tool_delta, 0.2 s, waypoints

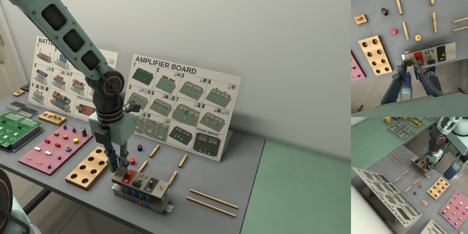R -154 569 526, 0 100 -1, 91 0 -41, 21. Base. Camera 675, 1 59 80, 100 -2 0

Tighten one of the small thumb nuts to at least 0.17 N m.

R500501500499500501489
